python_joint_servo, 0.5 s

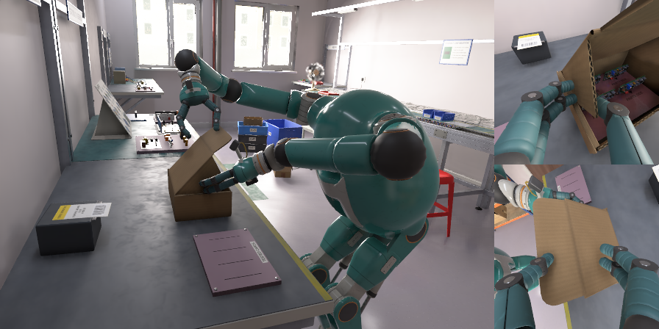R joints 117 56 -56 78 119 -87 70, 561 -40 218, -9 57 -82, 96 -19 -23, 69, tips 0 -44 145, 12 43 147, -12 43 146. L joints 107 78 -83 133 -159 51 -9, 574 104 98, 80 -39 -46, -48 -88 -7, 0, tips 0 8 146, 12 -11 146, -12 -5 147. Torso joints 363. Base. Camera 758 954 440, -31 -90 -31, -95 32 4
right.servo_j([2.042, 0.970, -0.972, 1.357, 2.074, -1.519, 1.215])
right.gripper.move(0.069)
right.move_thumb(0.000, -0.044, 0.145)
right.move_index(0.012, 0.043, 0.147)
right.move_middle(-0.012, 0.043, 0.146)
left.servo_j([1.860, 1.369, -1.456, 2.327, -2.772, 0.894, -0.155])
left.gripper.move(0.000)
left.move_thumb(0.000, 0.008, 0.146)
left.move_index(0.012, -0.011, 0.146)
left.move_middle(-0.012, -0.005, 0.147)
torso.move(0.363)
base.move(0.000, 0.000, 0.000)

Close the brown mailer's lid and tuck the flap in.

right.servo_j([1.979, 1.035, -0.998, 1.526, 2.007, -1.383, 1.224])
right.gripper.move(0.070)
left.servo_j([1.868, 1.367, -1.465, 2.314, -2.752, 0.882, -0.175])
left.move_thumb(0.000, -0.014, 0.133)
left.move_index(0.012, 0.007, 0.138)
left.move_middle(-0.012, 0.004, 0.142)
torso.move(0.362)
